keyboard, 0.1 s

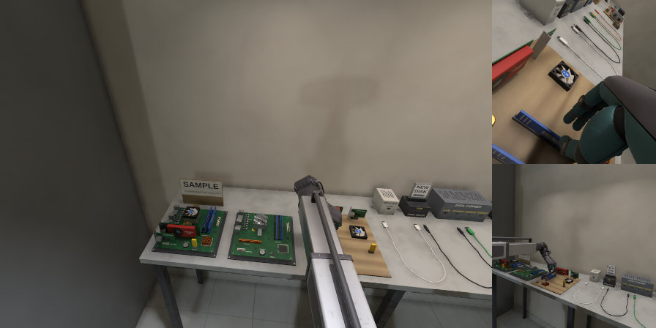R 329 716 689, -1 100 -1, 99 1 -12, 15, tips 15 33 122, 24 63 123, 6 62 122, -9 31 78, -18 32 70. Base. Camera 782, 0 52 85, 100 0 0

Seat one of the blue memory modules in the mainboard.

> f6
